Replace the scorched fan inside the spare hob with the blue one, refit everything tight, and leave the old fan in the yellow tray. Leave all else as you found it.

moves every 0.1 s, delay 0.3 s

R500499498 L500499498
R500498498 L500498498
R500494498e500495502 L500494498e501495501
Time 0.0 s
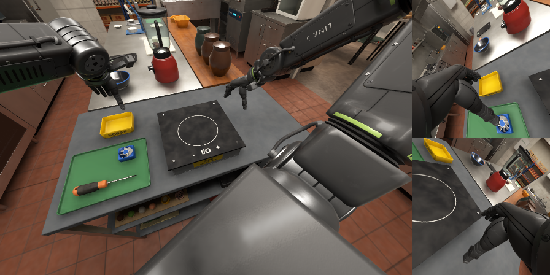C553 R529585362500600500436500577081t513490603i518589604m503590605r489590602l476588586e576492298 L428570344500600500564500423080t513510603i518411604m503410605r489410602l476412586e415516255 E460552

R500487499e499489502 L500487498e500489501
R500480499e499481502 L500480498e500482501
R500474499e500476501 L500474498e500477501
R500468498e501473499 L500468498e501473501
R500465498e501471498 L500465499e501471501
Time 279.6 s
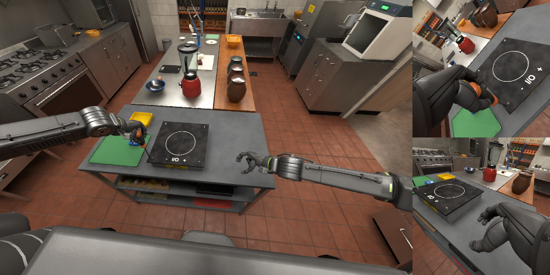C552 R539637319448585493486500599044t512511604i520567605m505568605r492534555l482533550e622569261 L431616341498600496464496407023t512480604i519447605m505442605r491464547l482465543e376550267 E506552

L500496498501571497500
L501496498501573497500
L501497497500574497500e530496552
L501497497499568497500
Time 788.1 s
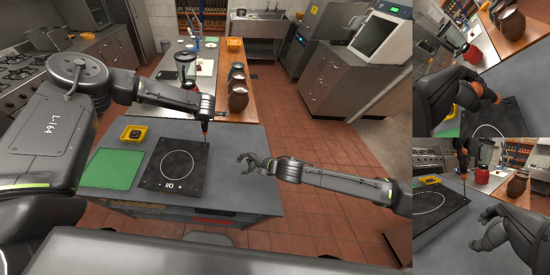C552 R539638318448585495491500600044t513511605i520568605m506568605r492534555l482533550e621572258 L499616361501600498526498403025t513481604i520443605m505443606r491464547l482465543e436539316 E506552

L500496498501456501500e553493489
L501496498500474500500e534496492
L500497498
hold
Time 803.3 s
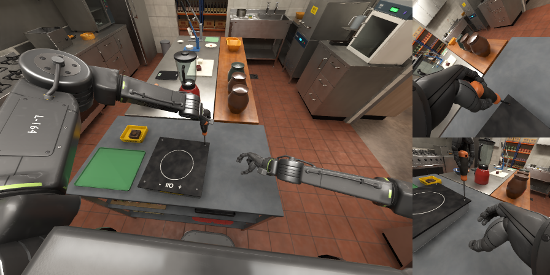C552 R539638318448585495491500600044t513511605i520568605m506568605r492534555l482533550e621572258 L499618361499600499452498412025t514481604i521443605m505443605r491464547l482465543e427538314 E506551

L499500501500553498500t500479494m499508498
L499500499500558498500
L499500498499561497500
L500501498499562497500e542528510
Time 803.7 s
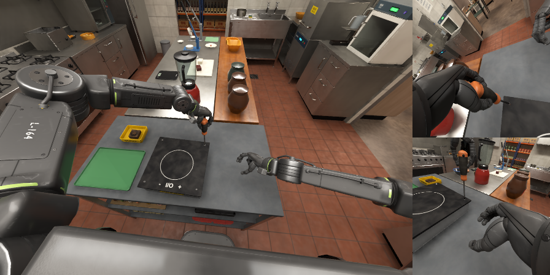C552 R539638318448585495491500600044t513511605i520568605m506568605r492534555l482533550e621571258 L499617362498600500413498451025t515481605i521444605m505443605r491464547l482465543e421545313 E506552

L501500497499557497500
L501500497499550498500e553507510
L501500497499534499500
hold
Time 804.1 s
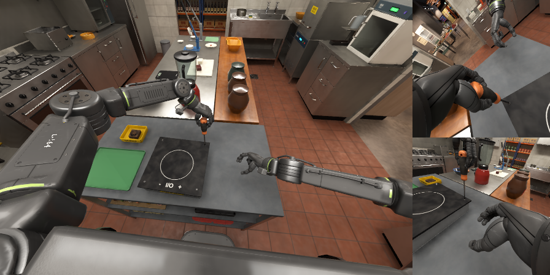C552 R539637318448585495491500600044t513511605i520568605m506568605r492534555l482533550e621571258 L498617362498600501401498513025t513481604i521444605m505443605r491464547l482465543e427558315 E506552

hold
hold
L499500498500501499500
hold
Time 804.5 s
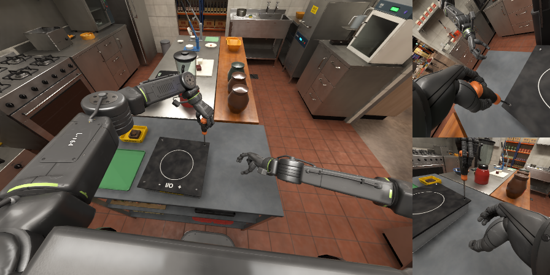C552 R539638318448585495491500600044t513511605i520568605m506568605r492534555l482533550e621571258 L498617362500600500416500554025t513481604i521443605m505442606r491464547l482465543e439560317 E506551

hold
L499496499500498500500
L499493499500495500500
L499492499500486500500
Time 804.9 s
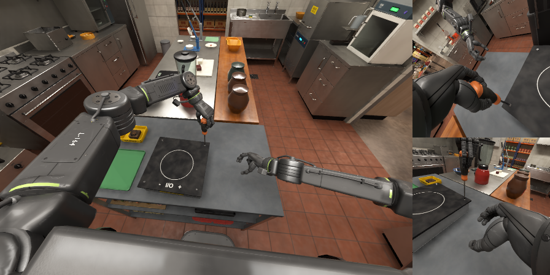C552 R539638318448585495491500600044t513511605i520568605m506568605r492534555l482533550e621571258 L499617362500600500417500556025t513481604i521443605m505442606r491464547l482465543e440560317 E506552

L499494498500474500500e473492496
L499497498500457500500e459487492
L498498498500443500500
L498499498500436499500
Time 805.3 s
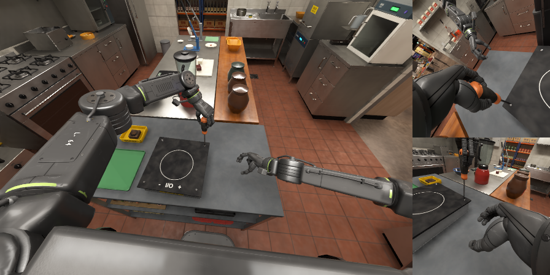C552 R539638318448585495491500600044t513511605i520568605m506568605r492534555l482533550e621571257 L499616362500600500413500548025t513481604i521443605m505442606r491464547l482465543e437559316 E506552

L500498497500435498500e474457491
L501498496501440497500
L501498496501447497500e509444497
L501498496500452498500e513462499
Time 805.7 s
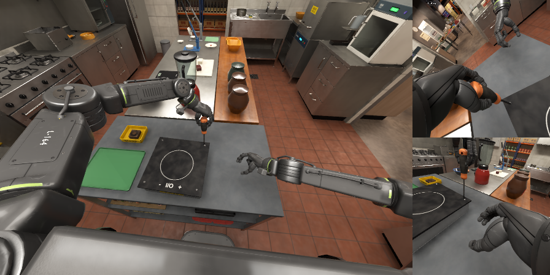C552 R539638318448585495490500600044t513511605i520568605m506568605r492534555l482533550e621571258 L498616362497600500401497490025t513481604i521443605m505442606r491464547l482465543e424554314 E506551

L500498496499451498500e509487501
L500498498500443499500t501480494m500510496e510504504
L500497500502434498500e518509507
L500497502503428499500
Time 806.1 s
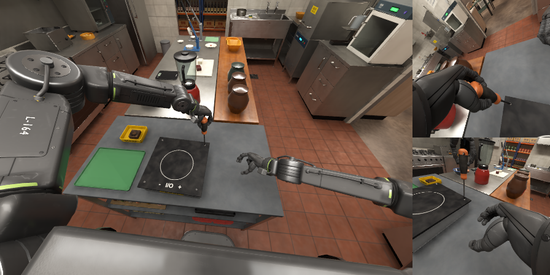C552 R539638318448585495491500600044t513511605i520568605m506568605r492534555l482533550e621571258 L498616361498600499423498436025t513481604i521443605m505442606r491464547l482465543e424537313 E506552

L501496502503426499500e547503511
L501497500502425500500e559499510
L501498499502425501500e570492506
L500499497501425502500e578487500
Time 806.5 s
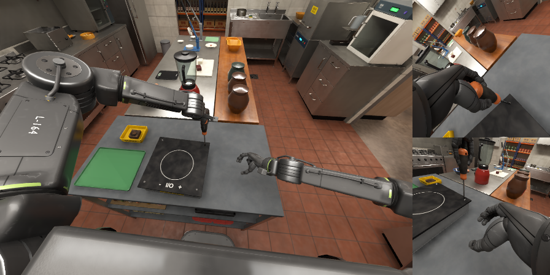C552 R539638318448585495491500600044t513511605i520568605m506568605r492534555l482533550e622571258 L499616361500600498483498401025t513481604i521443605m505442606r491464547l482465543e429538314 E506552

L499498497501429502500e577487494
L499497497501440501500e569488490
L500497498501455500500e553494490
L501496498500472500500
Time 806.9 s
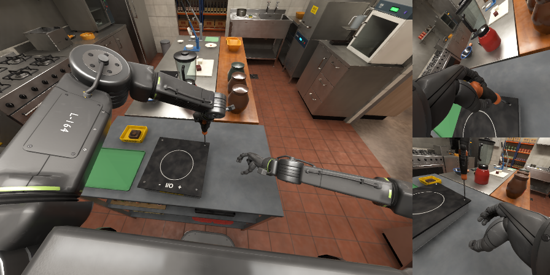C552 R539638318448585495491500600044t513511605i520568605m506568605r492534555l482533550e621571258 L499616361500600499560499420025t513481604i521443605m505442606r491464547l482465543e448537316 E506551

L500497498500486500500
hold
hold
L499499499
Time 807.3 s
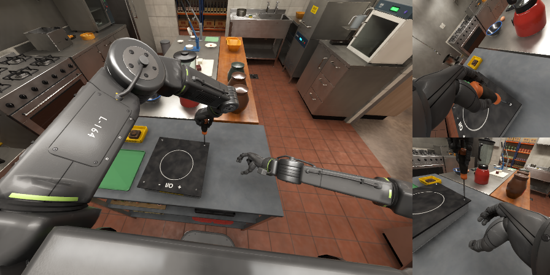C552 R539638318448585495491500600044t513511605i520568605m506568605r492534555l482533550e621571258 L498616361500600500590500457025t513481604i521443605m505442606r491464547l482465543e465533314 E506552

hold
hold
hold
L499501499
L499503499
